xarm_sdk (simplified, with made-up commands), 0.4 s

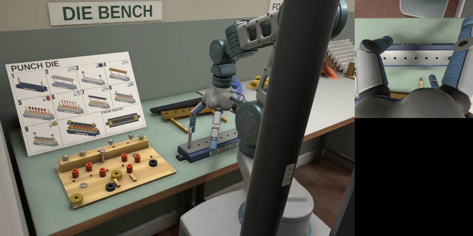R 408 -51 59, 0 0 -100, 58 81 0, 136, tips 0 -77 158, 124 0 138, 0 79 158, -124 0 138. Base. Camera -296 411 514, 81 -37 -44, -40 -92 4
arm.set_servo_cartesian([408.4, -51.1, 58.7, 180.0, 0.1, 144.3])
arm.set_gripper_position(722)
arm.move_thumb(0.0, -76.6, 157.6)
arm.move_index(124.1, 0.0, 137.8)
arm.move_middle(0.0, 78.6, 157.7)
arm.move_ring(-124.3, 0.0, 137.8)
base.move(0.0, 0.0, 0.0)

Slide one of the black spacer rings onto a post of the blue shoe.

arm.set_servo_cartesian([394.8, 41.4, 94.7, 180.1, 0.0, 140.2])
arm.set_gripper_position(529)
arm.move_thumb(0.0, -56.4, 157.5)
arm.move_index(124.2, 0.0, 137.6)
arm.move_middle(0.0, 60.3, 157.7)
arm.move_ring(-124.0, 0.0, 137.7)
base.move(0.1, 0.0, 0.0)
